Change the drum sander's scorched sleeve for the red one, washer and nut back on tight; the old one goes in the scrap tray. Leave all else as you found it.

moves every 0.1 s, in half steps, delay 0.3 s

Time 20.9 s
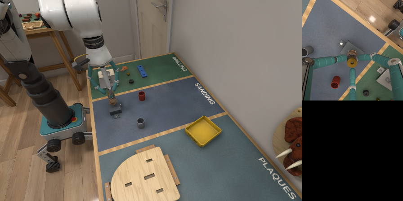C547 R455608364500600500468500595030t500479699i519510700m482511699e411482426

R499498502500630500500e506504495
R499496502500632500500e506502495
R496496502500632500500e506502495
R497496500500630500500e506502495
R497498500500630500500e510510500
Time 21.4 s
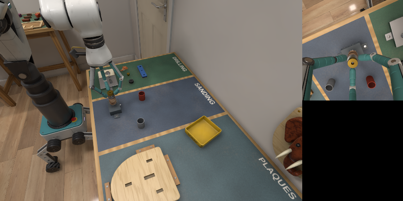C547 R455608364500600500564500577030t500479699i519511700m481511699e411482426

R499498502500630500500e508506496
R499498502500632500500t500502500i497499500m502499500e511514509
R496496502501630498500t500504500i495498500m504498500
R497498500500624500500i495497500e518540532
R499498502500586500500t500504501i499499500m504498501
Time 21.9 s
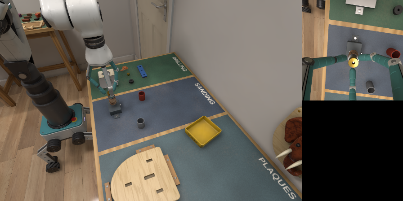C547 R455608364499600500599501486030t500479699i519511700m481511699e411483427

Rt500504500m504498500
Rt500504500m500499500
Rt500504499i493497498m506496498
Rt500513495i481490493m517490493
R496498502498492499500t500518493i475486490m523487490
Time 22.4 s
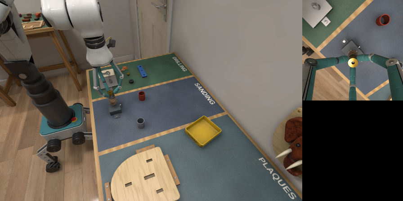C547 R456608364499600500560501420022t500484700i517508700m486509700e413488432

R496496502498454499500
R497496500500410500500t500516494e494468468
R497496500500382500500
R497496500500372500500t500515495m523489490e488452443
R497496500500368500500
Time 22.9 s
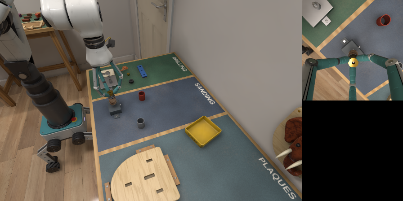C547 R455608364500600500566500425017t500487698i515508700m487507699e412488432

R499496502500366500500e487452432
R499496502500366500500i478486490m524490490
R498496503500368500500e486454421
R498496503500368500500
R498496503500368500500e488468427
